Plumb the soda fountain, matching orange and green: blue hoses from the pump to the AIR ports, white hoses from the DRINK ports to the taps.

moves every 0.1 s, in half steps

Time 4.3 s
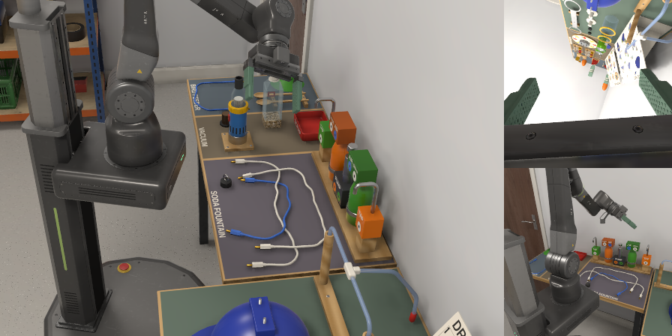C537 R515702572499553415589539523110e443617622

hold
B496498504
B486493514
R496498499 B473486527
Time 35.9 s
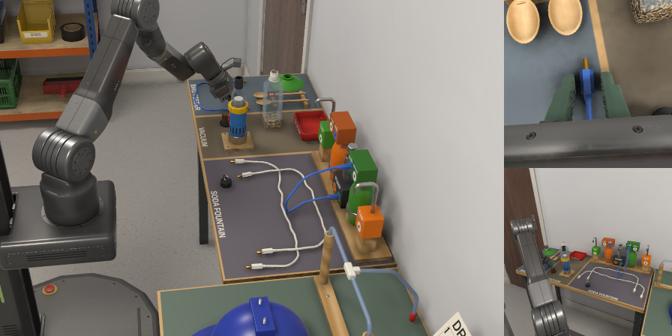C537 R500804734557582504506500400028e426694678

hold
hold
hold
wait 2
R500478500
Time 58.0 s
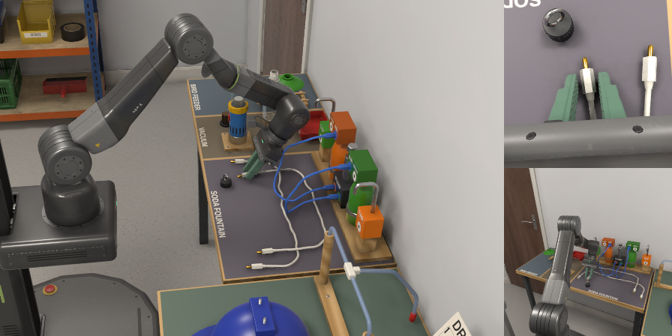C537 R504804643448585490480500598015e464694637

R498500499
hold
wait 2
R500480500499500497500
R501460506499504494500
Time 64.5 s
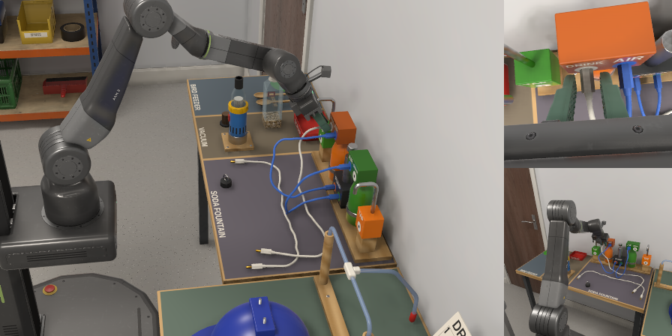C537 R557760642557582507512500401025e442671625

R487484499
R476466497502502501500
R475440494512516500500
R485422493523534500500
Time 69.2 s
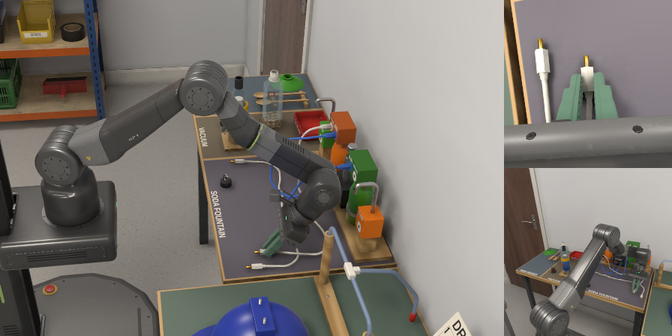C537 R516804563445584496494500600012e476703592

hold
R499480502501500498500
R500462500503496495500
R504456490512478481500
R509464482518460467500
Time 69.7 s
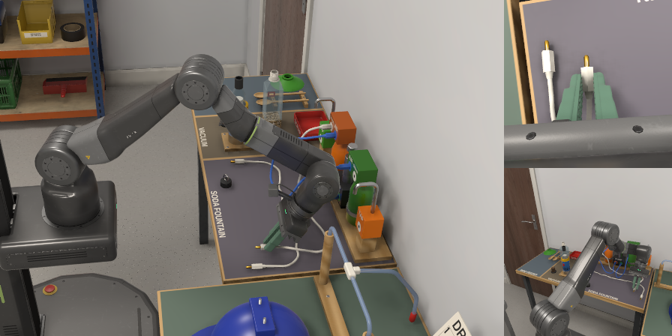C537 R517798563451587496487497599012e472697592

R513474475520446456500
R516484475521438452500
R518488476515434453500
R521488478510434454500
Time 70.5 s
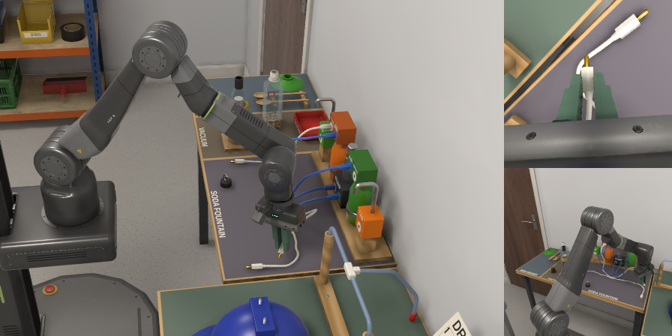C537 R527792555514599497411514543012e452677589

R544486509489422476500
R547484515484420480500
R549486519482420484500
R548486521479422484500
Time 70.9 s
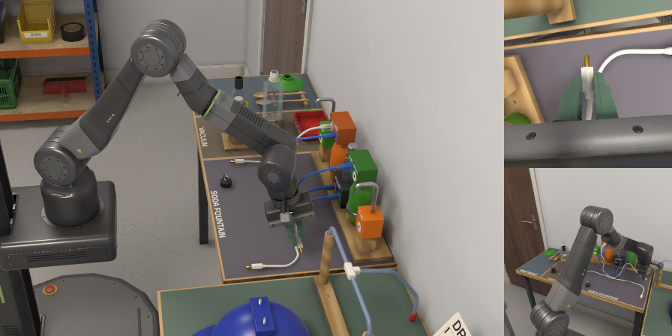C537 R537789557530595500406530486012e452677589

R545486519475424484500
R540486518470424484500
R534488517466426486500
R529488514464428487500
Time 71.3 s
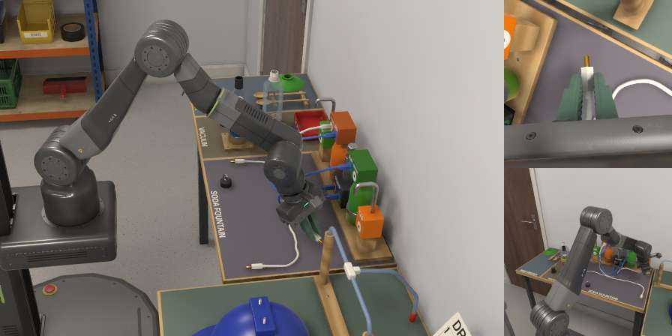C537 R546787561541591500433530432012e453678591

R524488510458430488500
R520486510454432487500
R515488510451434488500
R515488510450436490500
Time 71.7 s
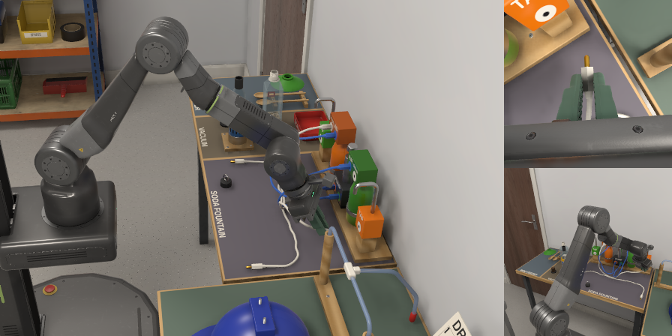C537 R551784563550586493478505403012e453677594

R522492509450442493500
R532494509457450494500
R535500508472466496500
R532504506487484499500
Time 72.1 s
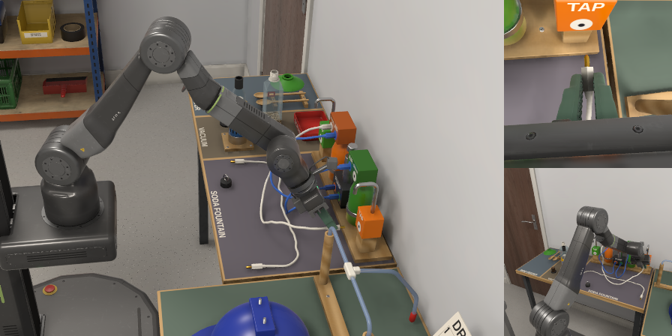C537 R558784565557581487513476404012e455679596

R518502504496494500500
hold
hold
hold
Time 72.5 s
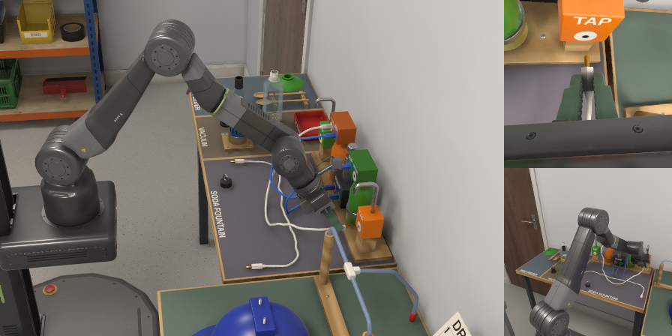C537 R560784565558581487516474405012e457680596

hold
R509500501501498503500
R517500503500498504500
R519498503
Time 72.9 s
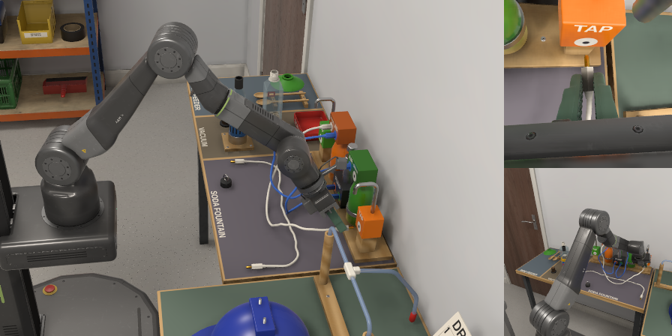C537 R563785565556582488517474405012e458682596

R517496503
R515498502
R512498503
R514496504
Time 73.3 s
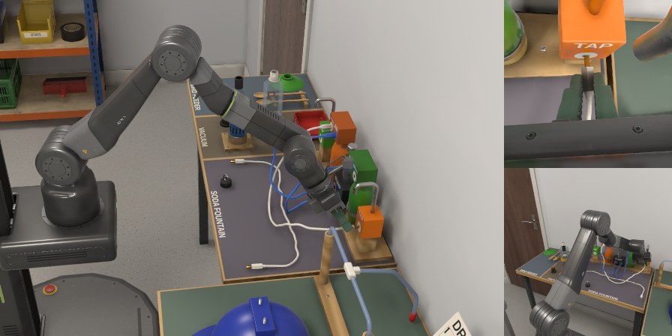C537 R566784566556582488517474405012e461684596

R516498505
R521498504499498497500
R528496504501498494500
R533496504
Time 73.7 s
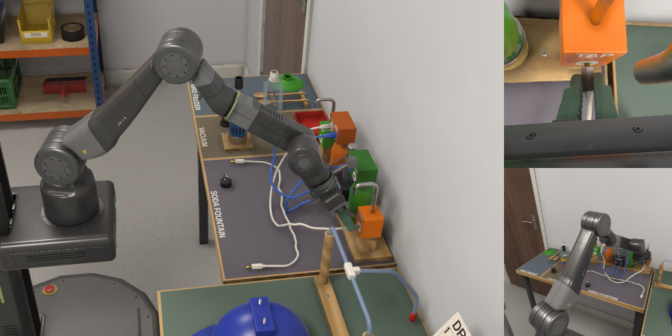C537 R568784566555582489518475405012e462685596

R539496506500500493500
R539498506
R528498504
R513498501500498493500
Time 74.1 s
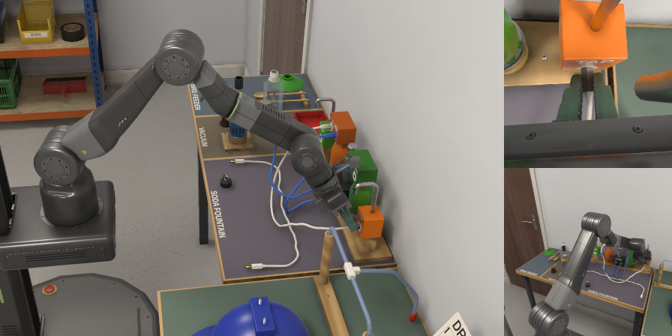C537 R569784566555583488517475405012e463687597

R498498499499500497500
R493498500
R493498500
R493498500
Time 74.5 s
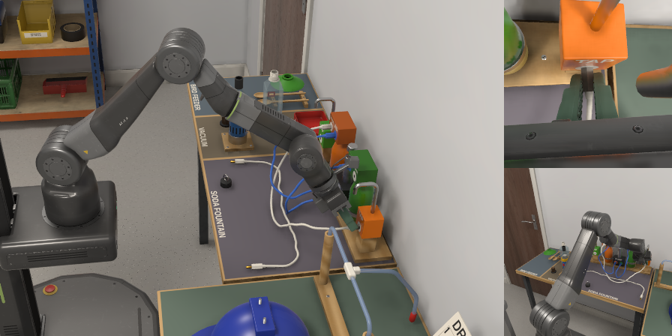C537 R569784566556582488517474405012e463685597

hold
hold
R497496501500500500500 B500500500
hold
hold
hold
R497498501
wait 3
R497498501500500500513
hold
hold
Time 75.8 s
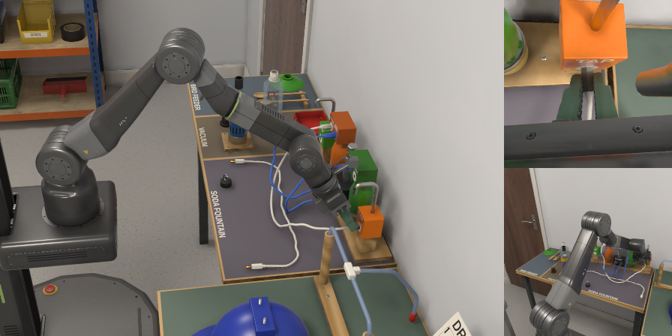C537 R569784566556582488517475405012e462685597

hold
hold
hold
R496494502
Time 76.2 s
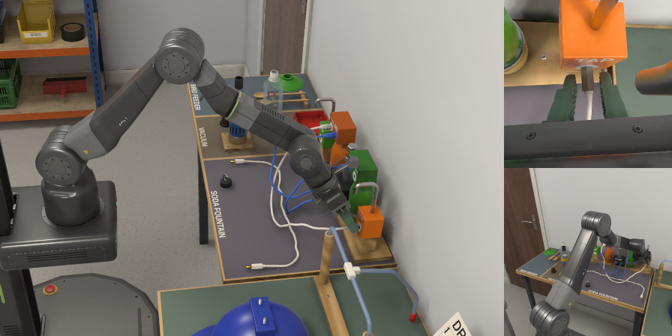C537 R569784566556582488517475405025e462685597

R485480502
R472466499503504499500
R465462480515518498500
R462468462531536496500
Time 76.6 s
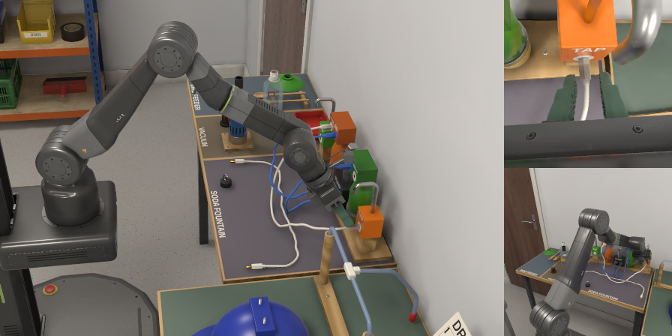C537 R564779565556582489512479403025e458681596

R459482453541554495500
R451494457543564496500
R443504467542570498500
R438508478539572498500
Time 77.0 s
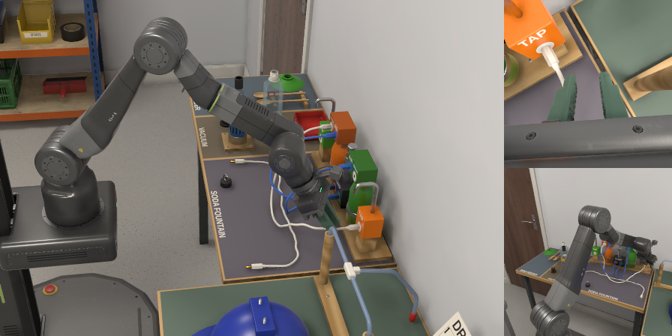C537 R555777556554584489467509406025e452677592

R434508485536574499500
R432510488534574498500
R431510490531576496500
R430512491531576496500
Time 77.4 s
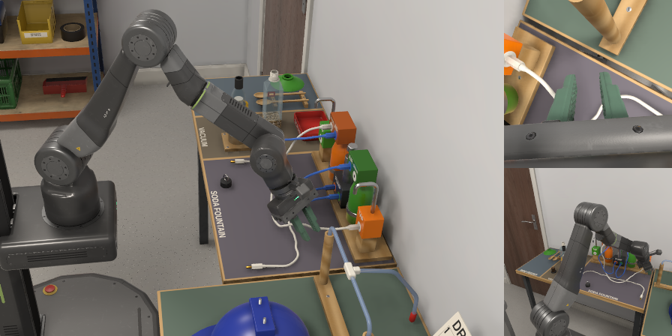C537 R540780552548586483425530442025e446672592

R430512494529578495500
R433512493528578496500
R437512496528578496500
R439512495528578496500
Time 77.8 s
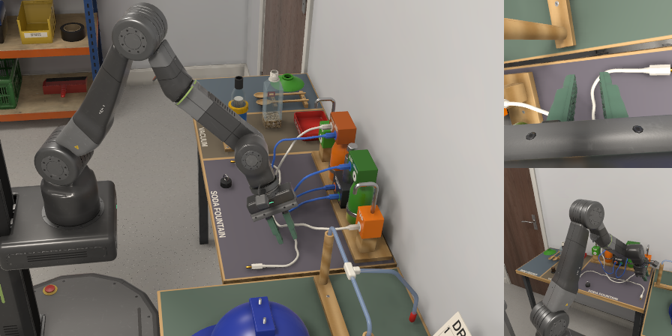C537 R526783551539589477408540499025e441669593

R444510495530578498500
R448508496529578502503
R455508496529576506500
R463506498530576509500
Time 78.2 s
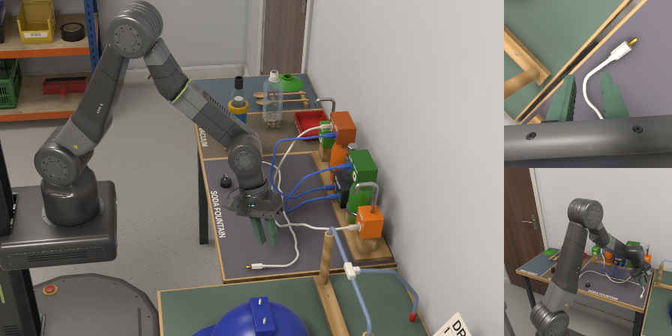C537 R516785550525594478424533556028e439668592

R469506500528576515500
R476504501528574520500
R482502503526570523500
R485500502523564524500
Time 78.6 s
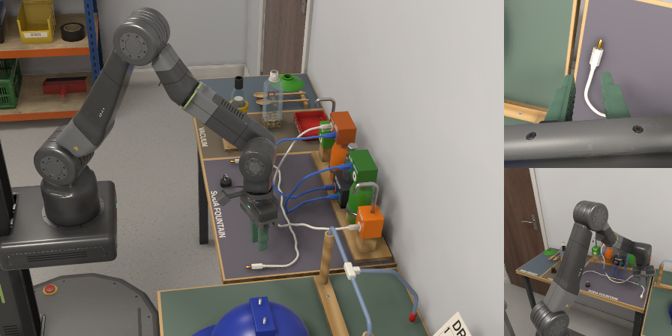C537 R510786550503600491464509593028e444671589

R487500501514548518500
R490500501509530513500
R493498503503514507500
hold
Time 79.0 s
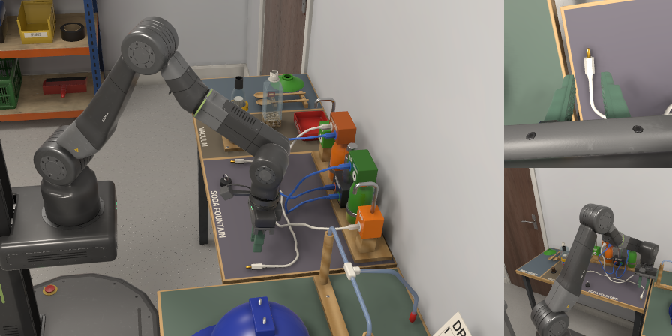C537 R509786550491600499488499599028e447674586

hold
hold
R497504501499500509500
R500508500498500522500
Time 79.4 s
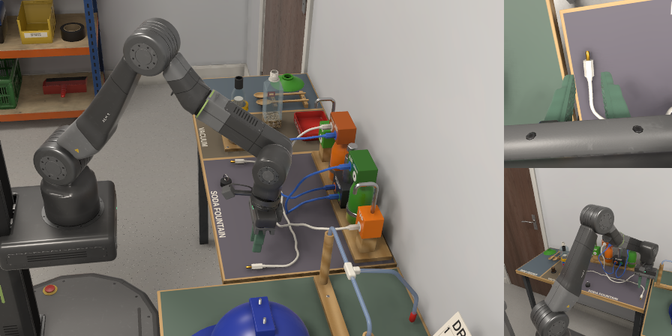C537 R509787550486599499489499599028e449675586

R503516502494500539500
R503522502493500552500
R503534502494500555500
R502546501492500550500
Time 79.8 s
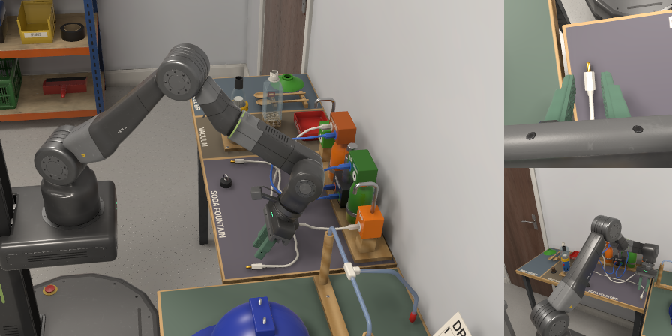C537 R510793550452587495489500599028e465690586

R499552502496500533500
R499550502499500513500
R497540501
R497530501500500500472
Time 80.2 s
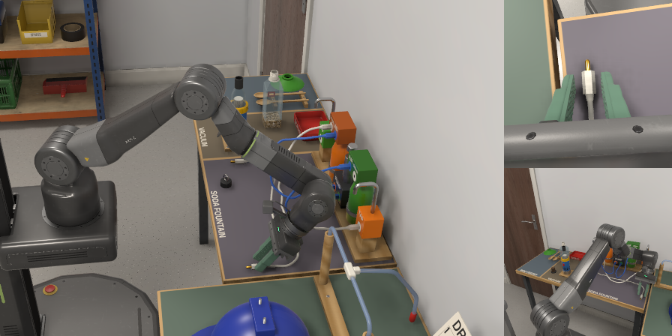C537 R510803550443582494489500599028e474702585

R499516502
hold
hold
hold
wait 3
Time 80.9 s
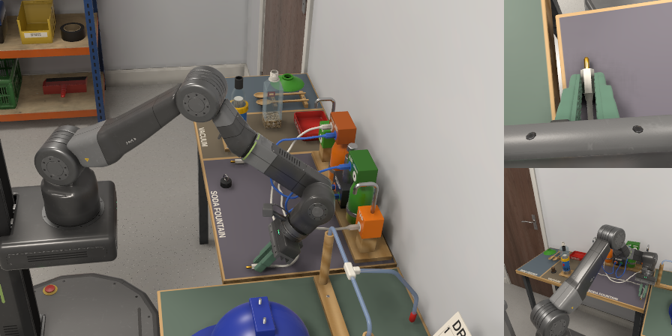C537 R510804550443582494489500599013e475703585

R497478501
R497456501500496496500
R495440497509478482500
R492434495517460468500
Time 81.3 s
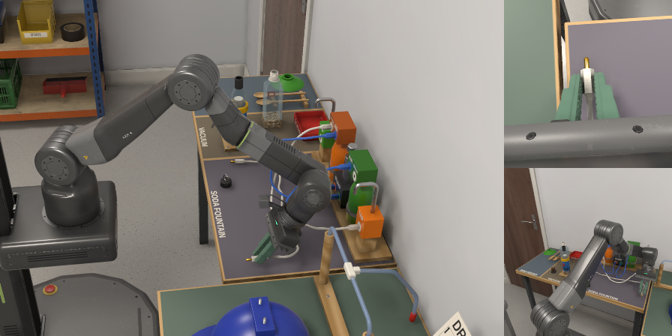C537 R510795550451587492478497597013e470696586

R491434492521444459500
R493438493519436455500
R498440496513430456500
R502440501507426459500
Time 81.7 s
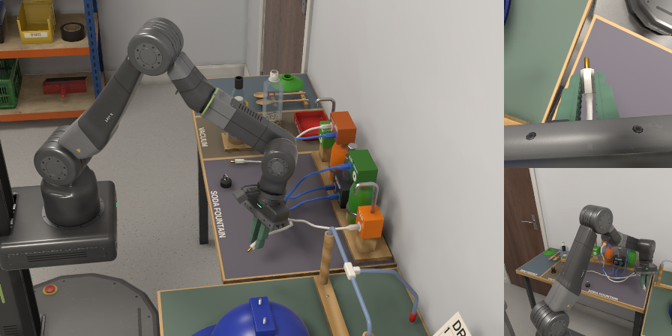C537 R509782548485598488434500575013e450676589

R514440509502424463500
R524442518498422470500
R535446527493420477500
R543448534488418481500
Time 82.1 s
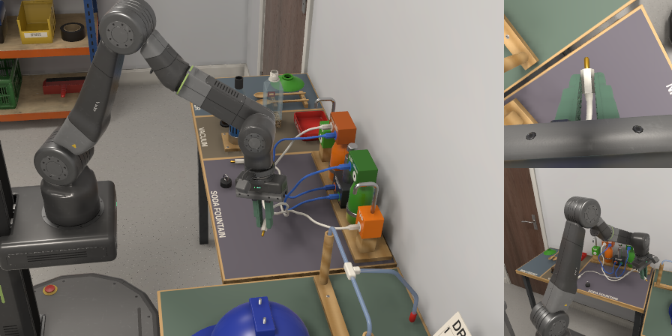C537 R515771552514598485405518526013e435666593

R550450541486418484500
R555452544481418488500
R562456548479418492500
R562460551476418492500
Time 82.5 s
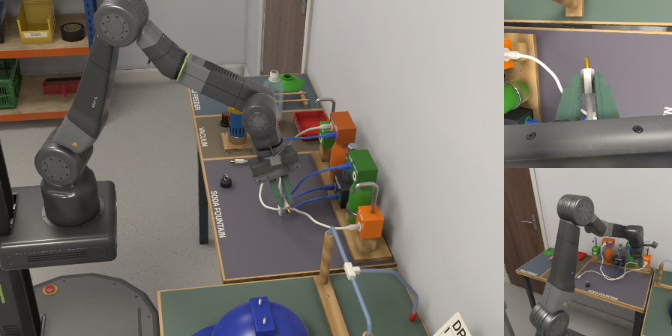C537 R528761562531594486410525465013e431664597

R562464551476418492500
R558468551475420491500
R555478551476420490500
R552488552475418487500
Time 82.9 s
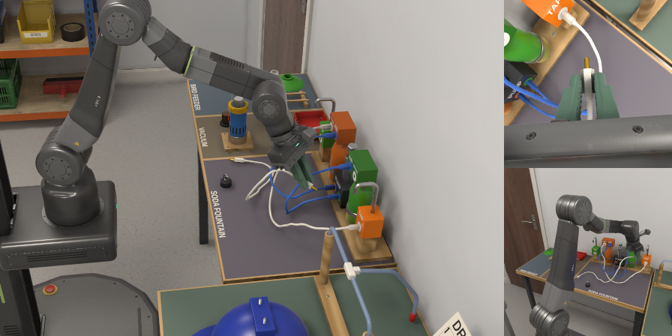C537 R540756573545589492448518416013e433664600

R547502549476418485500
R541512547479420484500
R545518545480428483500
R549520538480438483500
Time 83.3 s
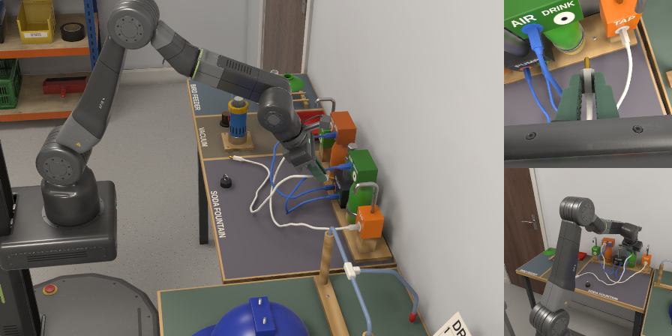C537 R551759583556583506502506400013e437666601

R543516525485458490500
R535508512490480496500
R518502504
hold
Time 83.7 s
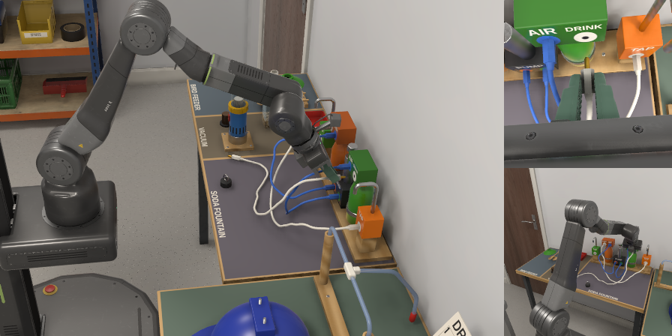C537 R557761585557582509516500401013e443670601

hold
R497498501
R500498500500498500500
R511498502
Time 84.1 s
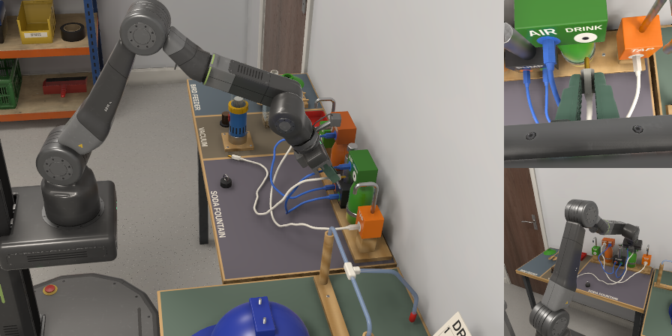C537 R558761585557582510517500401013e444670600

R519498503500496500500
R520500506
R517498503
R514498504
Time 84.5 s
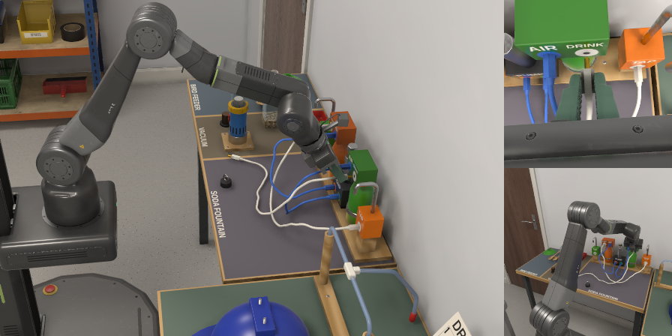C537 R562761586557582510518500402013e447672600

R512498503
R512498503
R517496503
R523496505499500497500
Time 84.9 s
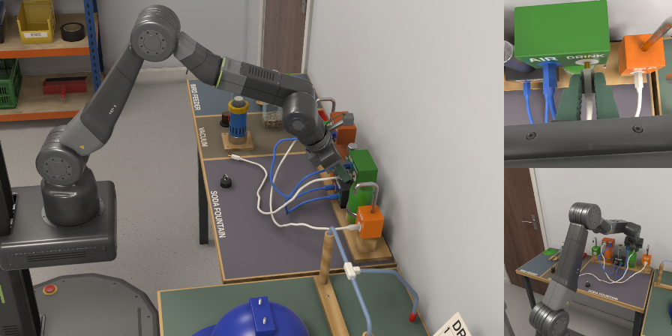C537 R565761586556582510518500402013e449674601

R527496505501500494500
R533496507
R541496507501500491500
R538496507
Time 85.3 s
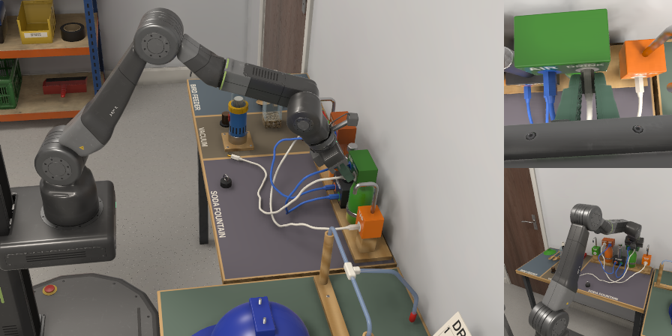C537 R566761587555583511518501402013e452676601

R529496506
R514498504500500493500
R500498500499500494500
R494498501499500497500
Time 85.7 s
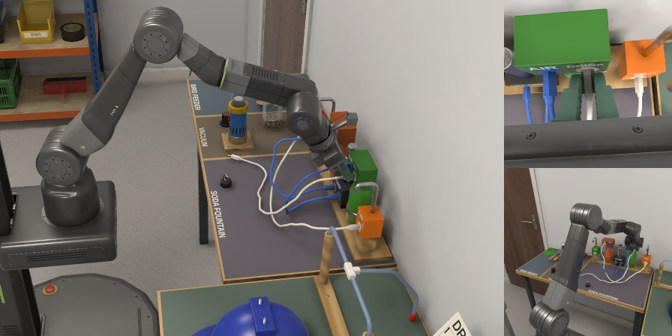C537 R566761587556582510518500402013e451675601

R494498501
R494498501
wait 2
R494498501500498500512
hold
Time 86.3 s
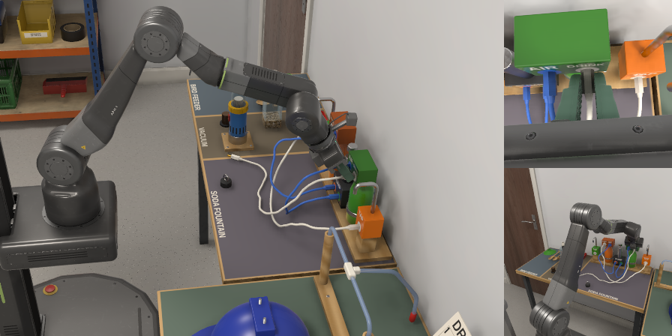C537 R566761587557582510518500402013e450675601

hold
hold
hold
hold
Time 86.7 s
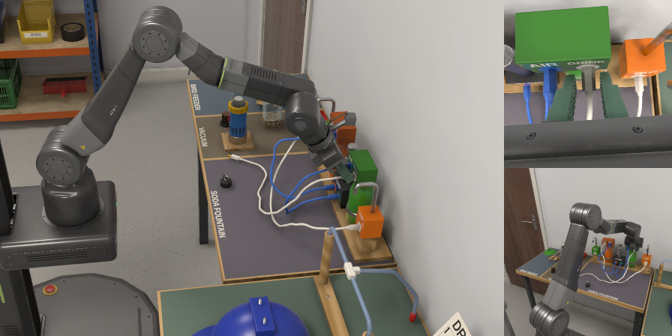C537 R566761587556582510518500402025e450674601

R493492500
R482476498
R478452498492496497500
R482428498478488493500
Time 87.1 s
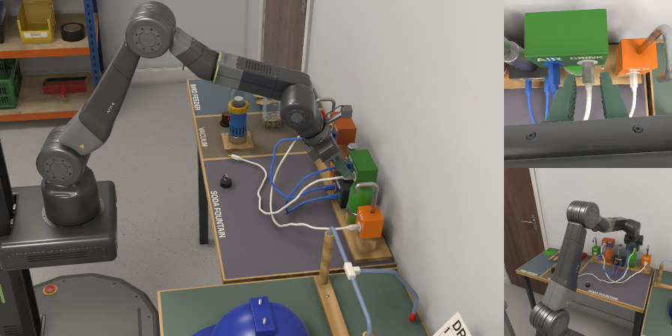C537 R563754586557582508521495402025e446672601

R487416506465476492500
R489416517453464492500
R482434536449454494500
R464462560452444501500
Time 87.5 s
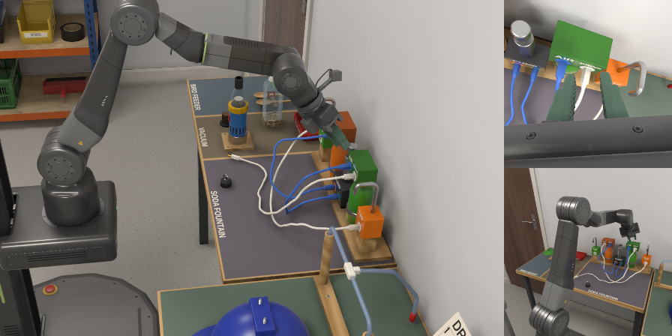C537 R560739591560580498546463419025e437666605

R447486577456438506500
R436500587459434509500
R428510592463432510500
R426518595469430511500
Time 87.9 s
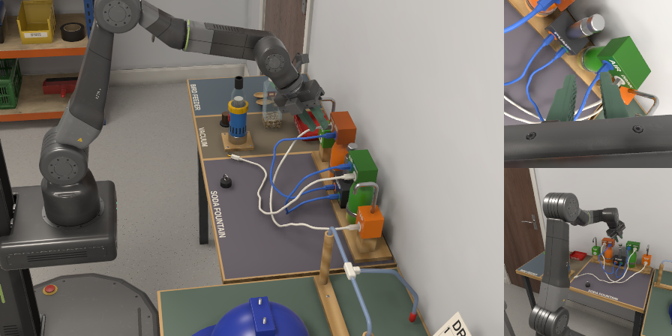C537 R546739610555584503579450464025e427662610

R423524596472428511500
R422528598474426512500
R421534597475426513500
R423542593479426515500
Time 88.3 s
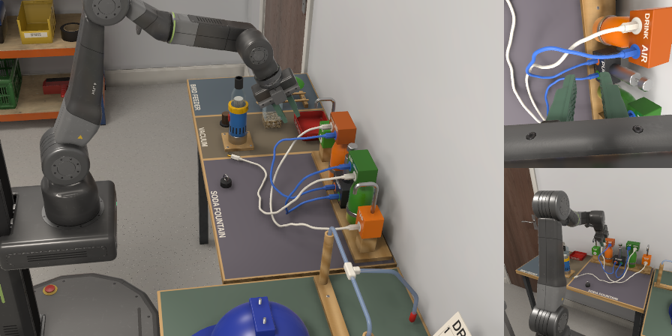C537 R529746631543590513587456520025e420659614

R425550590481426519500
R424560587485428524500
R428572580488430530500
R435582570492432540500
